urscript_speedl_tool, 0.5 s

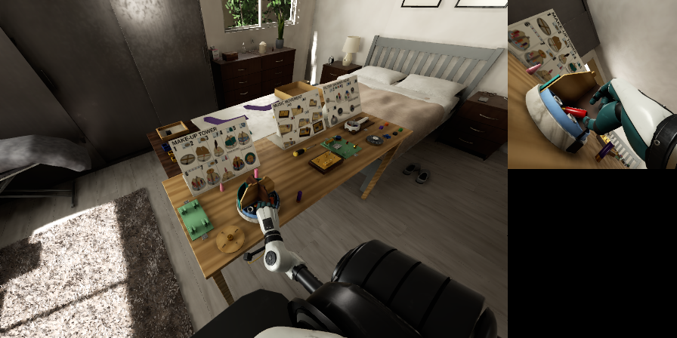R 23 652 448, 5 54 84, -30 -80 52, 17, tips 14 24 124, 15 69 125, 6 44 74, -10 40 66, -22 39 59. Base. Head -34 43. Camera 743, -2 69 73, 100 3 0

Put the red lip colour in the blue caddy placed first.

speedl(in_tool([0.000, 0.003, 0.015, 0.00, 0.01, 0.00]), a=5)
rq_move(210)
set_thumb([0.000, 0.000, 0.000])
set_index([0.000, 0.000, 0.000])
set_middle([0.000, 0.000, 0.000])
set_ring([0.000, 0.000, 0.000])
set_little([0.000, 0.000, 0.000])
set_base([0.000, 0.000, 0.000])
set_head([0.00, 0.00])
